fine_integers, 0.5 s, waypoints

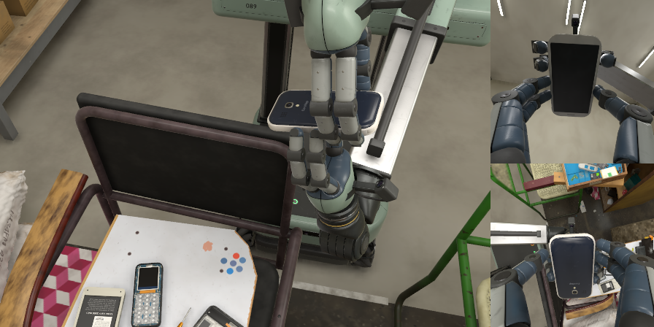R 647 -7 399, 8 31 -95, 98 -18 2, 68, tips 0 -43 145, 12 42 146, -12 42 147. L 641 -43 371, -3 -29 96, -99 17 2, 58, tips 0 38 145, 12 -37 146, -12 -37 146. Camera 1014 -54 739, -61 -12 -78, -19 98 0
64685,-681,39916,-22415,-18766,-3902,6842,0,-4315,14505,1151,4233,14635,-1152,4241,14652,64134,-4275,37056,2225,-2372,13897,5777,0,3791,14494,1152,-3699,14624,-1151,-3694,14623

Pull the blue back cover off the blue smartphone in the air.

64715,-900,39944,-22440,-18792,-3877,6712,0,-4028,14505,1151,3953,14635,-1152,3960,14653,64126,-4278,37098,2226,-2374,13898,4280,0,958,13716,1151,-1422,14129,-1152,-1414,14126
